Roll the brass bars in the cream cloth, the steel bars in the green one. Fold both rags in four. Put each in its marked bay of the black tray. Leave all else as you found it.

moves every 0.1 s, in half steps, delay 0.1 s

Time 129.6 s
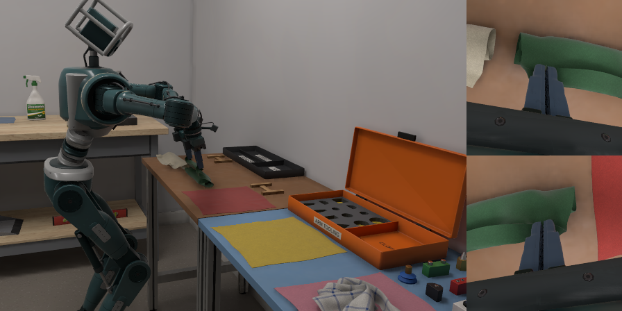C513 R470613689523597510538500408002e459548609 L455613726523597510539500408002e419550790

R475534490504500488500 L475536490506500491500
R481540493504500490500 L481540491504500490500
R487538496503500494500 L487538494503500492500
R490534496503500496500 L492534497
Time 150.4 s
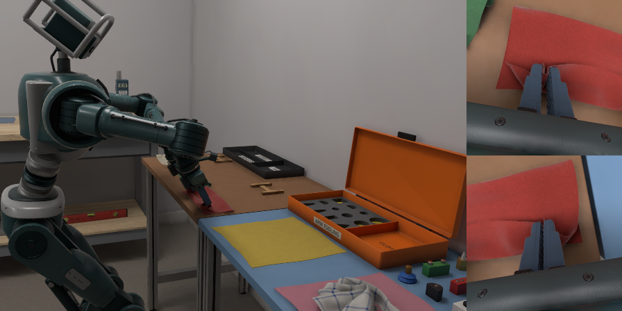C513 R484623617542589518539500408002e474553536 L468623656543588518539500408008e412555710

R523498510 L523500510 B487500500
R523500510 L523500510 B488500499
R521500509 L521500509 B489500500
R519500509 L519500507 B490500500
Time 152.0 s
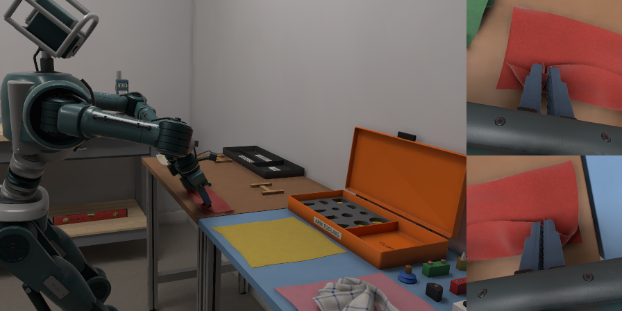C513 R485621618543588518539500408002e466552535 L469622656544588518539500408008e404553705

R528460513501500496500 L528458513
R530460513503500494500 L530460513503500496500
R534464514503500492500 L532462515503500492500
R536466514504500490500 L536464514504500490500
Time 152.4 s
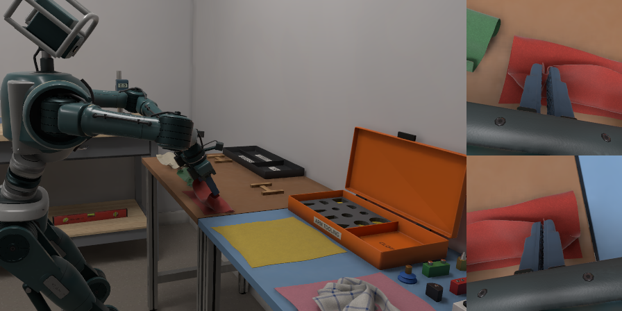C513 R492613621547586520539500408002e466548536 L476613659547586520539500408008e405549706

R538466516504500488500 L538464516506500489500
R538466516506500487500 L538466514506500487500
R538466516506500487500 L538466514504500487500
R538466516506500489500 L538466516504500488500
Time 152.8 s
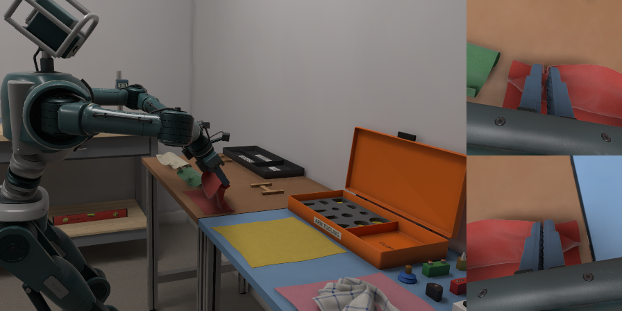C513 R500605624555581523539500408002e466546537 L484605663555580523539500408008e406546705

R540466517504500488500 L538466516506500489500
R538468514504500487500 L536468514506500487500
R523476510507500483500 L525476510507500483500
R510488504509500481500 L510488504507500481500
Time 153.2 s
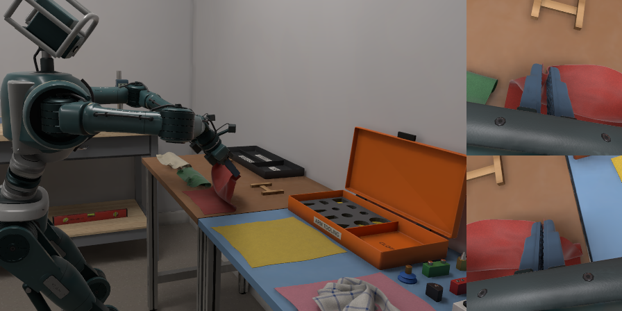C513 R508598627563573526539500408002e467545539 L492598666563573526539500408008e406544704

R498500498509500479500 L496498499507500479500
R491504494510500477500 L490504496510500477500
R485506493510502475500 L487506496510500475500
R485508493510502477500 L485508493510500477500
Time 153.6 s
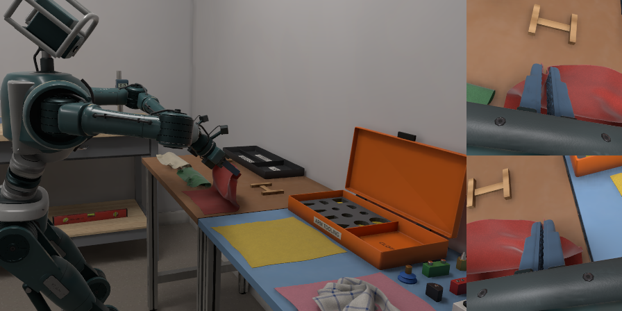C513 R506599626574559531538500408002e466549536 L490599665574559531539500408008e405547705

R481516493508500477500e497522493 L481516491510500477500
R475524490507500479500 L478524488510500477500
R472528487509500479500 L472530487507500479500
R472530487509500479500 L470530487507500479500
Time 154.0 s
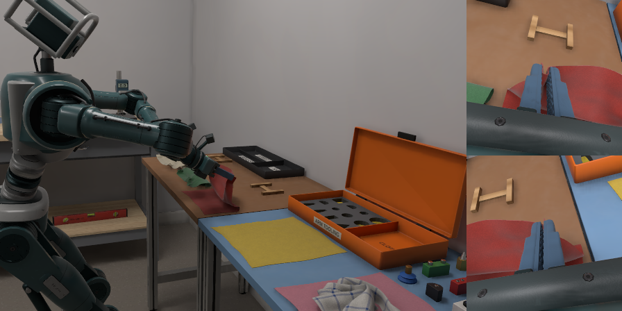C513 R501603624583544534538500408002e465556534 L485603663583544535539500408008e405553705

R472532487507500479500 L470530487509500479500
R469532489507500479500 L470532487509500479500
R467532489507500483500 L469532489507500483500e502530486
R468532487506500487500 L470534487504500487500
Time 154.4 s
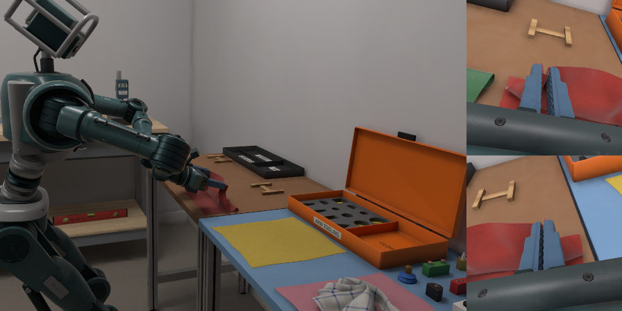C513 R494610622588529537538500408002e463565534 L478610660588529537539500408008e405561702

R470534487506500489500 L470534487504500490500
R470536487504500490500 L467534489506500491500
R470532487504500490500 L470532487506500489500
R472530487504500490500 L472532487504500490500
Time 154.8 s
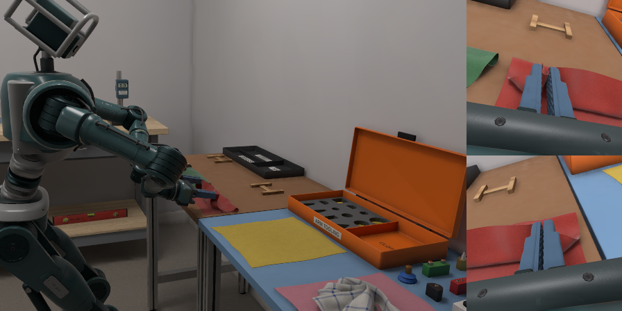C513 R488617619590521538539500408002e461570534 L472617658590521538538500408008e405567700

R481520493503500494500 L481520493501500494500
hold
hold
hold
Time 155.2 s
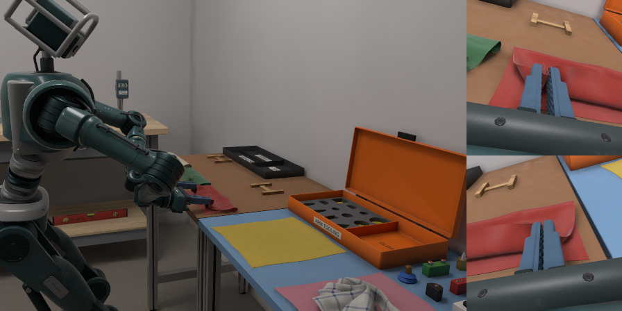C513 R485620618591518538539500408002e459575535 L469620656591517538538500408008e404572698

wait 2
R504498501 L504498501
R519484505497500504500 L517484507499500506500
R535470512494500509500e514464498 L530470513496500512500
R540464515494500513500e516456499 L536466516496500513500
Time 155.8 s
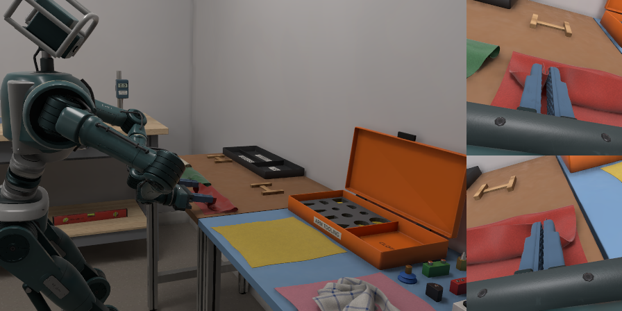C513 R489617619590521538539500408002e461571535 L472617658590521538539500408008e405568699

R542462517494500513500 L536464518496500513500
R542462515496500512500 L538464516494500513500
R542464515496500512500 L540464517494500511500
R542466517496500510500 L540464519496500510500
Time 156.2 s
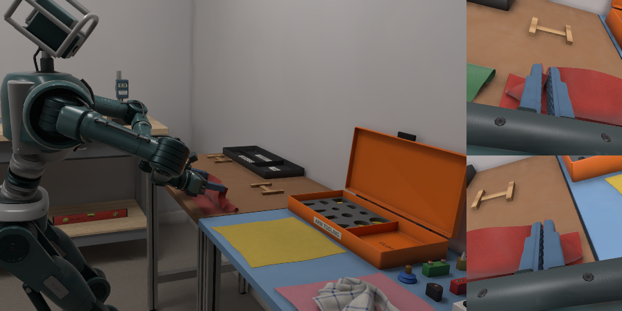C513 R498609622588531536538500408002e463562534 L481609662588532537539500408008e405560703

R542464517497500508500 L542464517496500510500e503462509
R541464519497500508500 L544464517497500508500e506462503
R541466519497500508500 L542466517497500508500
R536470516 L534472516
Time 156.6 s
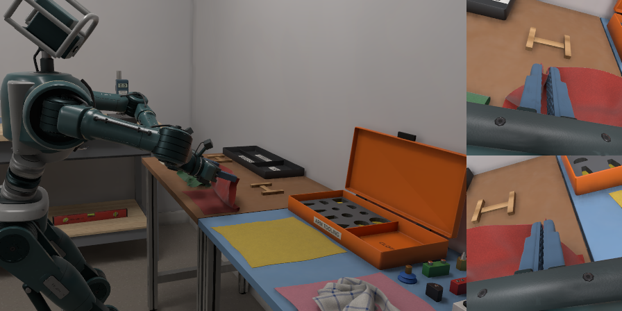C513 R507602626586537535538500408002e465557535 L489602665586537536539500408008e406554704

R523482508 L523480510
R496504497503500492500 L496504497504502490500
R472526487507500483500 L472526487507500483500
R462538484507500481500 L462538486509500481500
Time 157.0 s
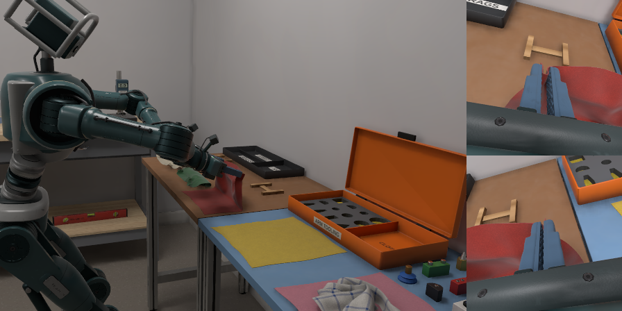C513 R508601626588532536538500408002e465558536 L490601666587532536538500408008e406554704

R462540484507500485500 L462538484507500483500
R462540484506500487500e492532501 L462540484504500487500
R462540484504500487500 L462542484506500487500
R466536486504500488500 L466536486506500489500
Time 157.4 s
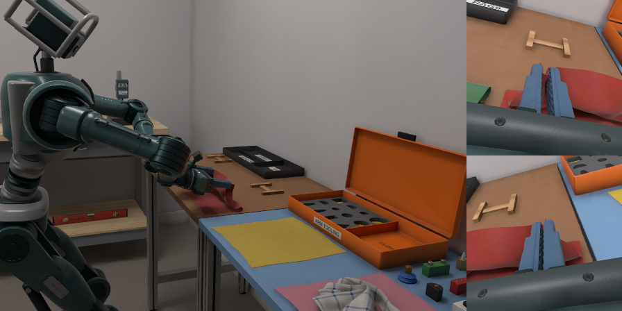C513 R499610623591520537538499408002e463566535 L482610662590520538538501408008e405563701

R469534489504500490500 L470532487504500490500
R471530489504500490500 L472528487503500492500
R473528490503500492500 L473528490503500492500
R476524488503500494500 L475526490503500492500
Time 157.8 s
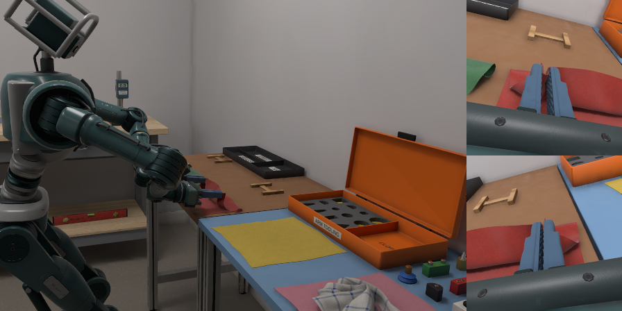C513 R493617620592513538538500408002e460573536 L475617659592513538538501408008e405570699

R476524488503500494500 L475526490501500492500
R475526490503500492500 L475524490501500494500
R477524490503500492500 L477524490503500494500e485536493
R485514495501500496500 L485516493e484530497
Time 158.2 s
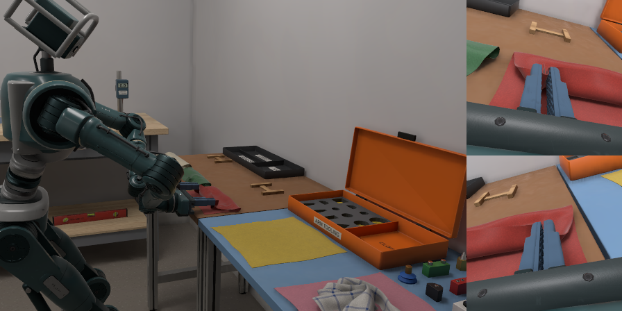C513 R487622618592507538538500408002e458578537 L470622657592508538538500408008e403577696

R494506499
R500502500
hold
hold
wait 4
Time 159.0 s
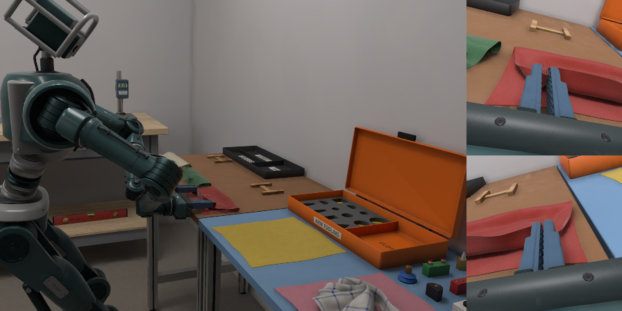C513 R487623618592507538538500408002e458578537 L469623657592507538538500408008e402578696

hold
R501500496500500500510 L498500502500500500510
R499500492500500500512 L493500503500500498509
R497500491 L493498505
R497500491500500502507 L493500505500500500508e489508508
R495500491 L491500503
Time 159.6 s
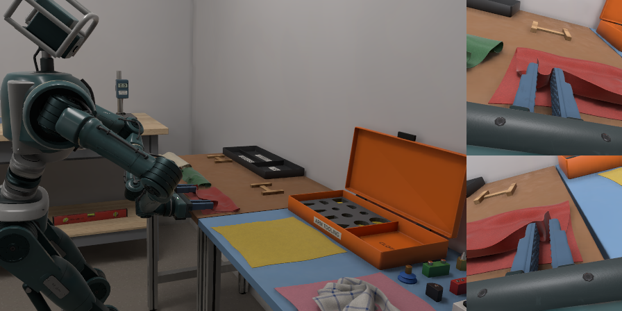C513 R486623616592507538538500408018e458578535 L468622658592506538538500408017e401579697

R493498491500500500506 L488500500500500500511
R489498490 L486498500
R486500488502500500506 L482500499500500500505e487512508
R482500487 L478500496e481520507
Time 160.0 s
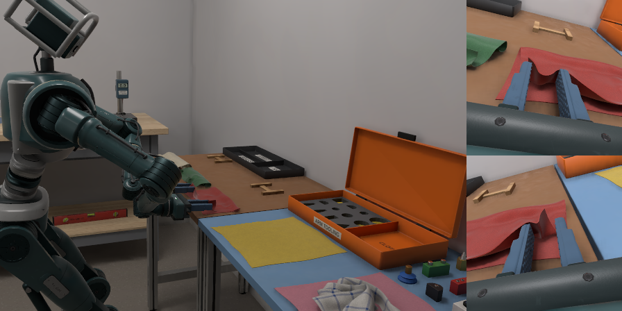C513 R485623614592508538538500408027e457578534 L466622658592507538538500408031e400579698

R480498487500500500505 L477500494500498500503e481520507
R474498486 L471498491e479522505
R468496485500500500504 L465496488500500500504e473526506
R464494484 L461494488e468528507
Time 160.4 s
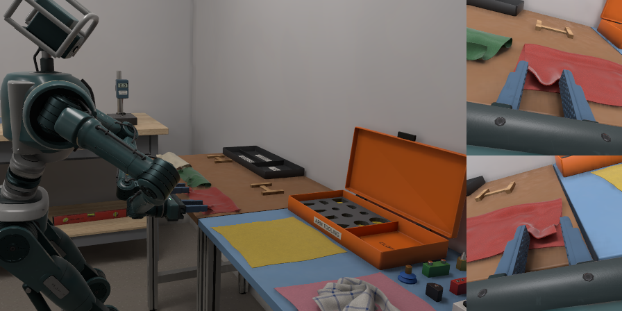C513 R479622611592508539539500408042e456579531 L459622656592507539539500408042e394585700

R462492482500500500503 L463492488e469528505
R468486485498500502500e492506485 L467488489498500502500e471524505
R474482488497500506500e488506476 L471482489497500506500e472518508
R481474491496502512500e489500470 L479474493496500512500e484504512
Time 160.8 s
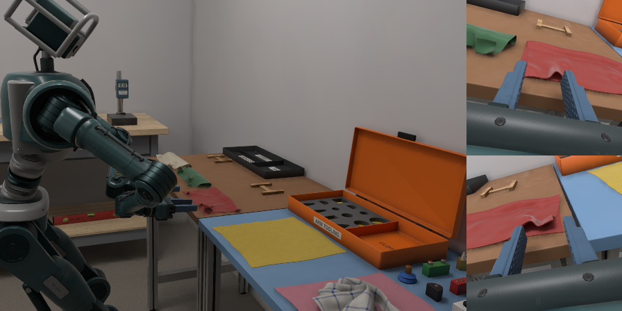C513 R472620607592509539539500408045e454580527 L451620653592509539539500408043e387591702

R487466496493500517500 L487468496493500517503
R490464498493500519500 L490466496491500519500
R492466497493500517500 L492466497493500517500
R496478497 L496478497496500510500
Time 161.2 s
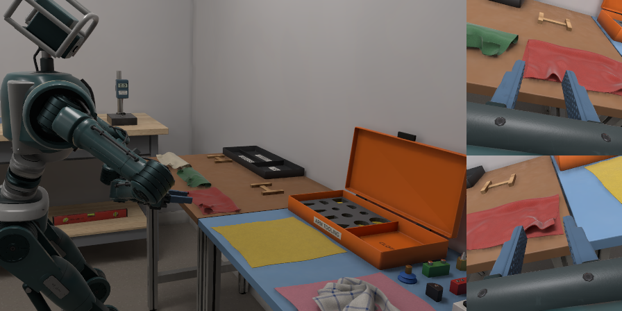C513 R469613606590523537538500408045e455576523 L448613652590523538539500408046e387588704

R498492500497500504500
L500500500500500500500
hold
R502500500502500500500 L500498502498500502500
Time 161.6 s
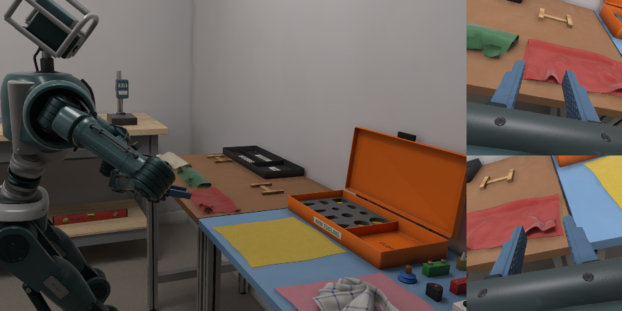C513 R468611606589527537538500408045e455575522 L448611652589526537539500408046e387588704

R505498507510506512500 L502496514489496504500
R506494513517514523500 L502492527483492505500
R505494517518516527500 L501492533479490507500
R507494517520516528500 L501490533476492508500
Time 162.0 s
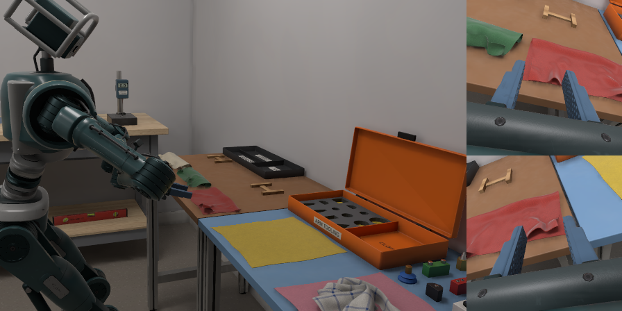C513 R469610608588534533531512406045e455576524 L448610656587532538542493410046e384586708

R508494515520516528500 L501490533478492509500
R508494515520516528500 L501490533478490509500
R508494515520516528500 L501490533476490508500
R508494515518516527500 L501492533478492509500
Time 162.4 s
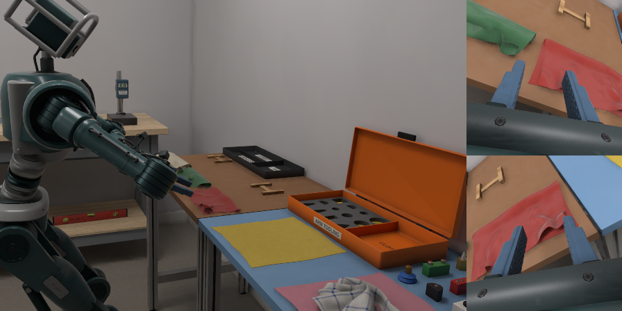C513 R471609611583548529514532406045e456577527 L448607663582544537550480415046e379583714

R507492517520516528500 L501492533478492509500
R507492517520516528500 L503490531478490509500
R508492515520516528500 L501490533476490508500
R508494515518516527500 L501490533479492507500
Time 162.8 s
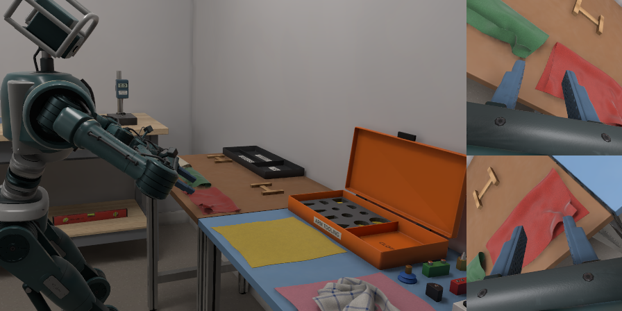C513 R472607615575561527494546412045e456577529 L448605670576556534557470424046e373579719

R505494517518518527500 L501490533479492507500
R505494517518520525500 L499490530480490509500
R505498517515524523500 L497492528485492508500
R505500519511528522500 L498494526489492506500
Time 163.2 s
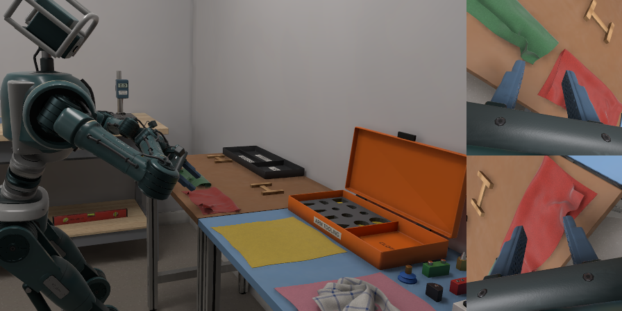C513 R474606619565571526472555421045e457579533 L448603677570565530564462433046e368575723

R503500519509530520500 L495494528491492507500
R503500519509530520500 L496492526491492507500
R503498519509530520500 L496492524491492507500
R503498521509530520503 L496492524491494507500
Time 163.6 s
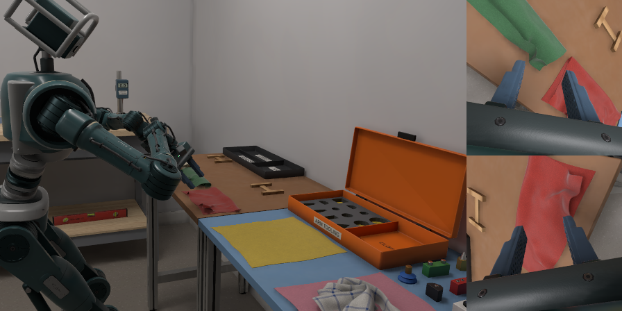C513 R474606623558580517446553435045e457582543 L447601683565570529570460440046e365572725

R503500521509530520500 L496494526491494507500
R503500519509530520500 L494494525491492507500e488480510
R503500519509530520500 L494492523491492507500
R503500519509530520500e503492531 L496492524489492506500
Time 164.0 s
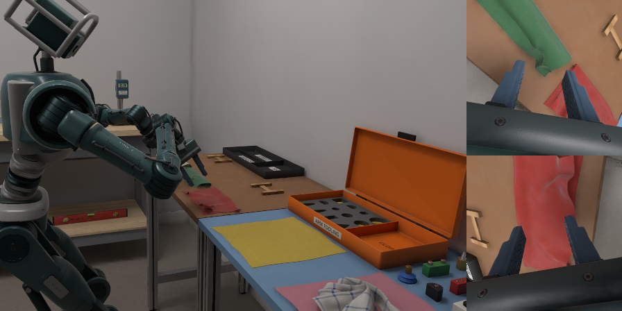C513 R475606627548587510425547454048e456584552 L446600688560576527575460447046e362568728

R503500521509530520500e513476522 L496494526489492506500
R503500521509530520500e517468519 L496494526491494507500
R501500518509530520500e516470515 L496492524491494507500
R503500519511530520500e516466513 L496492524491492507500
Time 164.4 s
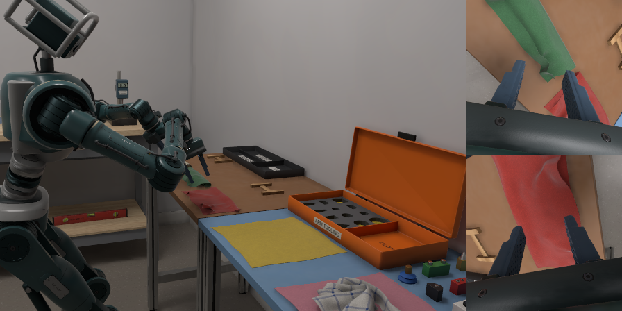C513 R475606631538592506411538474048e458580556 L445599693555580524579460454046e360566729

R503500519511530520500e514468512 L494492523491492507500
R503500519509530520503e508480515 L494494525491492507500
R503500521509530520500 L496492524491492507500
R501500520509530518500 L496494522491494507500
